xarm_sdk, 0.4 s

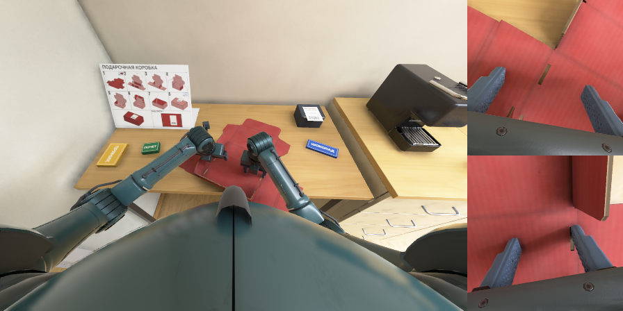R 449 -88 816, 13 -5 -99, -33 -94 0, 64. L 519 85 837, 39 -9 -92, -19 -98 1, 96. Base. Head 0 52. Camera 102 0 1372, 62 0 -79, 0 -100 0
right.set_servo_cartesian([448.7, -88.2, 816.0, 180.0, -7.9, -19.6])
right.set_gripper_position(494)
left.set_servo_cartesian([519.2, 84.9, 836.5, 179.4, -23.5, -10.9])
left.set_gripper_position(741)
base.move(0.0, 0.0, 0.0)
head.move(0.0, 52.0)

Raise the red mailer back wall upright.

right.set_servo_cartesian([477.2, -93.7, 804.2, 180.0, -7.5, -11.4])
right.set_gripper_position(496)
left.set_servo_cartesian([520.2, 84.9, 834.9, 179.4, -23.3, -10.9])
base.move(0.1, 0.0, 0.0)
head.move(0.1, 52.0)
